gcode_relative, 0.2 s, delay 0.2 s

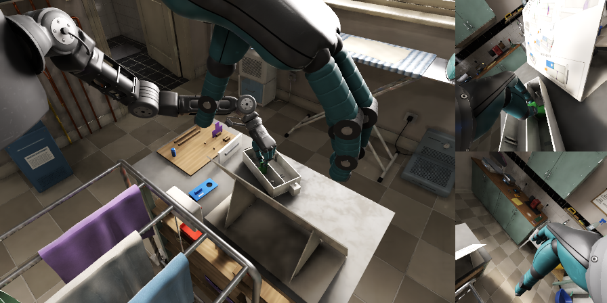R 658 -44 663, 0 0 -100, 100 0 0, 96, tips 15 -12 123, 21 106 124, 4 106 125, -13 107 122. L 532 494 69, 13 -10 -99, -84 52 -16, 0, tips 15 -38 124, 17 -56 126, 6 -45 63, -10 -43 56. Base. Camera 697 -222 806, -29 67 -68, 93 37 -3

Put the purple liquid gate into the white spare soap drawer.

T2 G91 G1 X0.3 Y-0.8 Z2.7 A0.0 B0.0 C0.0 S8.8
T2 M100 (index) -0.1 1.0 -0.2
T2 M100 (middle) 0.0 -0.7 1.0
T2 M100 (ring) 0.0 1.1 2.7
